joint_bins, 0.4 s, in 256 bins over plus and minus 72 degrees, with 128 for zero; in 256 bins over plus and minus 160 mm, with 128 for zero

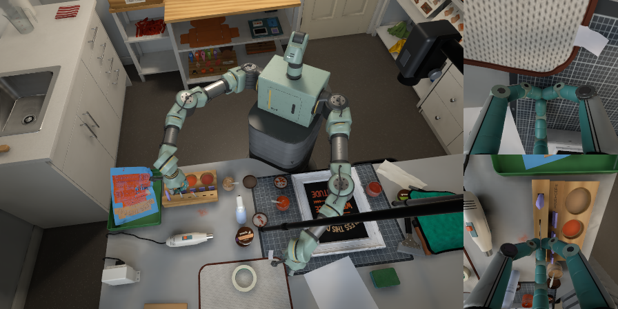R joints 104 23 -115 53 -98 99 -12, 647 -240 151, 0 0 -100, -99 -12 0, 0, tips 0 -8 146, 7 4 147, -7 4 146. L joints 84 29 -100 43 -112 91 -117, 647 334 2, 0 0 -100, -23 -97 0, 6, tips 0 11 131, 7 -1 132, -13 -7 132. Torso joints 268. Base. Camera 945 308 1280, -43 -33 -84, -52 85 -7

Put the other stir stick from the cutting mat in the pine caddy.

127 128 128 129 128 127 129 0 128 128 128 128 128 128 128 128 128 128 128 128 128 128 128 128 0 128 128 128 128 128 128 128 128 128 128 128 128 128
